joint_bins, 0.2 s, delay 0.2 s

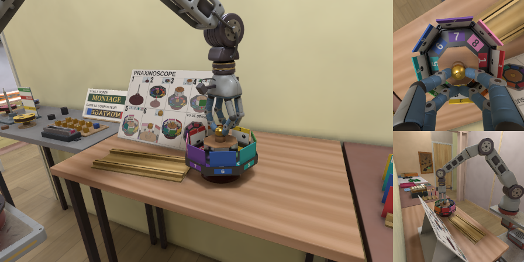R joints 30 36 90 -1 54 -101, 796 -305 140, 0 -1 -100, 32 95 -1, 21, tips 19 -19 146, 18 19 146, -18 7 142, -18 -5 142. Torso joints 441. Base. Camera 228 -565 380, 79 49 -37, 51 -86 -5

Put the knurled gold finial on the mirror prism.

130 127 130 126 128 216 14 128 128 128 128 128 128 128 128 128 128 128 128 128 128 128 128
